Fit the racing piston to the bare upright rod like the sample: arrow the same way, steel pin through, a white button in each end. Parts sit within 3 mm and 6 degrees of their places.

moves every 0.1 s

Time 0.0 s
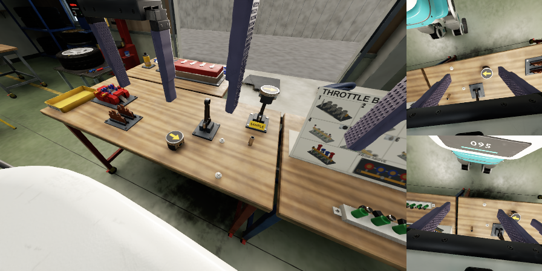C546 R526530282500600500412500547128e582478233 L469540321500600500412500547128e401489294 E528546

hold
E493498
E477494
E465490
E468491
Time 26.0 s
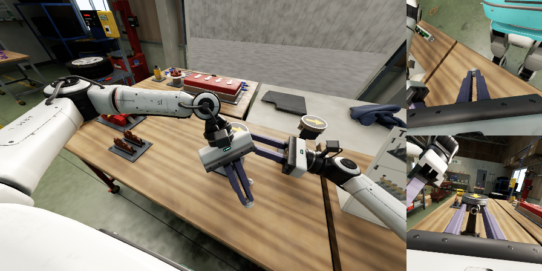C544 R538586332411500547547500589044e616581228 L530595285542576449410526465010e427543321 E519544

L495486513486491493500
L495486513486491493500
L495487513486491493500
L496487513486491493500
L496488513486491492500
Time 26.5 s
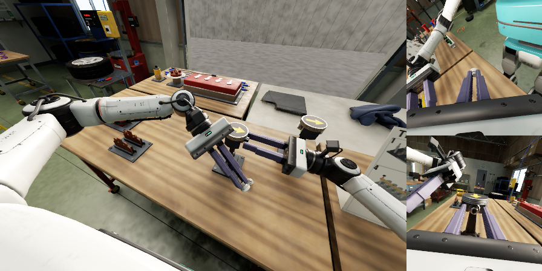C544 R538586332411500547547500589044e616581228 L527587292560554441422525443010e413551316 E519544

L496488513486490492500
L495488513485490493500
L495489513486491493500
L496489514486491493500
L496489514486491493500e487509490
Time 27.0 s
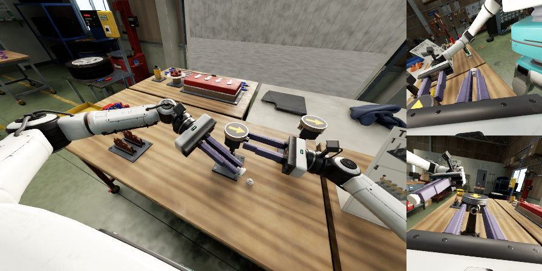C544 R538586332411500547547500589044e616581228 L525581300577528442437516424010e404559309 E519544

L495489514486491493500e486508489
L495489514486491493500e487510488
R502499499 L495489514486491493500e490510489
R512499491e502503489 L496492512489492494500e491508491
R520497481e504506478 L497495508492494496500
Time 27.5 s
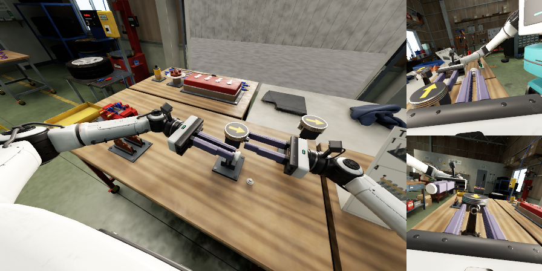C544 R540585330412500547547500588044e616582225 L522575308588504452452502412010e398563304 E519544

R506491470e506504471 L499496503
R484484463e509498470 L500498501499500499500
R473481461500499500500
R473481462
R477485469501499500500
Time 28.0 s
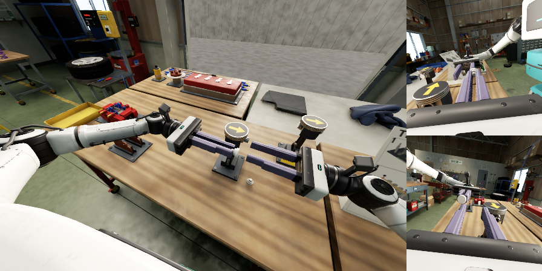C544 R533577311411500546546500589044e621580210 L522574309589500454454500411010e397564303 E519544

R483489478
R491494488
hold
hold
hold
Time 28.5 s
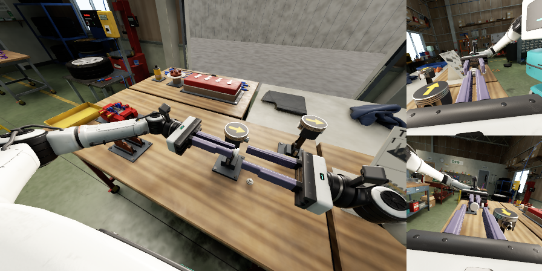C544 R529574305411500546546500589044e622578207 L522574309589500454454500411010e397564303 E519544

hold
R495499503
R490499505
R489500505
R491500505
